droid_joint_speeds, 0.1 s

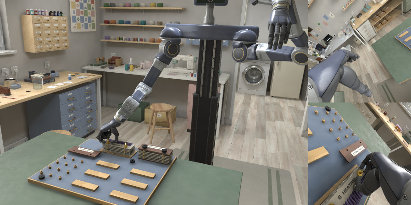R joints 49 32 -64 72 -8 -81 84, 521 -375 883, 2 1 -100, 34 -94 0, 14, tips 17 27 107, 17 67 108, 6 44 73, -10 41 63, -22 40 58. L joints 60 100 -33 91 80 -115 26, 443 323 1412, 0 0 -100, -100 0 0, 96, tips 15 12 123, 21 -106 124, 4 -106 125, -13 -107 122, -28 -104 102. Torso joints 718. Base. Camera 1597 274 1482, -90 -34 -29, -36 93 3

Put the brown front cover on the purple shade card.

[0.05, 0.07, -0.08, 0.12, 0.09, -0.13, 0.00, 0.82, 0.000, -0.015, 0.000, 0.000, 0.010, 0.000, 0.000, 0.000, 0.000, 0.000, 0.000, 0.000, -0.003, 0.001, 0.012, 0.00, 0.01, 0.00, -0.01, 0.00, 0.00, 0.00, 0.00, 0.000, 0.000, 0.000, 0.000, 0.000, 0.000, 0.000, 0.000, 0.000, 0.000, 0.000, 0.000, 0.000, 0.000, 0.000, -0.005, 0.000, 0.000, 0.00]
